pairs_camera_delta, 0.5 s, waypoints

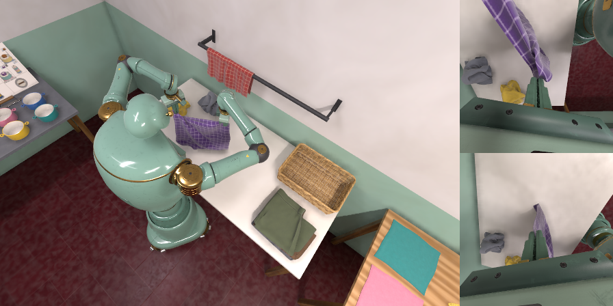R -25 -160 1221, -4 42 91, -18 89 -42, 2. L -295 -233 1235, -5 48 88, -83 47 -30, 2. Base. Camera 1288, 6 -51 -86

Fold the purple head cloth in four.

R: position x=+5 y=-3 z=-27 rotation rx=+0.0 ry=+5.4 rz=+8.6 grip=+1 | L: position x=+13 y=-12 z=-16 rotation rx=+0.7 ry=-0.9 rz=-3.7 grip=-2 | base forward=+0 left=+0 turn_left=+0.0
